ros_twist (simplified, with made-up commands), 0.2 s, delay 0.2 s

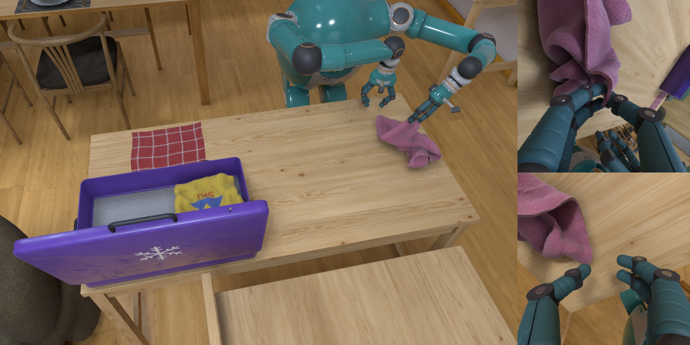R 381 55 101, 0 -1 -100, -45 -89 1, 34, tips 0 -26 145, 12 25 146, -12 25 146. L 502 147 111, 9 -62 -78, 38 -70 60, 0, tips 0 8 146, 12 -4 146, -12 -4 147. Base. Camera 1362 -614 1097, -60 14 -79, 22 98 1

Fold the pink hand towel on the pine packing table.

right_twist: {linear: {x: 0.005, y: 0.073, z: -0.052}, angular: {x: -0.01, y: 0.01, z: 0.39}}
right_gripper: {position: 0.037}
right_thumb: {thumb_x: 0.000, thumb_y: 0.000, thumb_z: 0.000}
right_index: {index_x: 0.000, index_y: 0.000, index_z: 0.000}
right_middle: {middle_x: 0.000, middle_y: 0.000, middle_z: 0.000}
left_twist: {linear: {x: 0.000, y: 0.000, z: 0.000}, angular: {x: 0.02, y: -0.02, z: 0.00}}
left_gripper: {position: 0.000}
left_thumb: {thumb_x: 0.000, thumb_y: 0.000, thumb_z: 0.000}
left_index: {index_x: 0.000, index_y: 0.000, index_z: 0.000}
left_middle: {middle_x: 0.000, middle_y: 0.000, middle_z: 0.000}
cmd_vel: {linear: {x: 0.000, y: 0.000}, angular: {z: 0.00}}
